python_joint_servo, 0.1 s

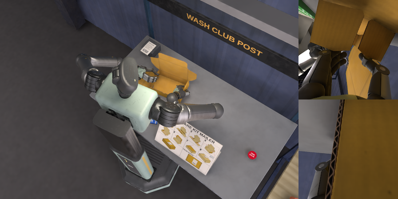R joints 50 38 -119 115 59 -74 -41, 472 -139 43, 73 -5 -69, -4 99 -12, 13, tips 0 -14 143, 23 18 141, 0 17 142, -23 17 144. L joints 43 55 -88 91 -10 41 -38, 452 94 90, 7 -97 -23, 96 13 -25, 31, tips 0 37 145, 23 -9 147, 0 -11 146, -23 -11 147. Torso joints 819. Base. Camera -398 -545 1864, 34 30 -89, 48 -87 -11
right.servo_j([0.872, 0.666, -2.079, 2.007, 1.030, -1.300, -0.711])
right.gripper.move(0.013)
right.move_thumb(0.000, -0.014, 0.143)
right.move_index(0.023, 0.018, 0.141)
right.move_middle(0.000, 0.017, 0.142)
right.move_ring(-0.023, 0.017, 0.144)
left.servo_j([0.756, 0.962, -1.537, 1.585, -0.180, 0.721, -0.661])
left.gripper.move(0.031)
left.move_thumb(0.000, 0.037, 0.145)
left.move_index(0.023, -0.009, 0.147)
left.move_middle(0.000, -0.011, 0.146)
left.move_ring(-0.023, -0.011, 0.147)
torso.move(0.819)
base.move(0.000, 0.000, 0.000)

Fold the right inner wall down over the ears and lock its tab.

right.servo_j([0.875, 0.666, -2.083, 2.007, 1.032, -1.294, -0.712])
right.gripper.move(0.009)
right.move_thumb(0.000, -0.010, 0.141)
right.move_index(0.023, 0.017, 0.141)
right.move_middle(0.000, 0.016, 0.142)
right.move_ring(-0.023, 0.017, 0.145)
left.servo_j([0.753, 0.951, -1.538, 1.563, -0.183, 0.734, -0.653])
left.gripper.move(0.028)
left.move_thumb(0.000, 0.035, 0.147)
left.move_index(0.024, -0.008, 0.147)
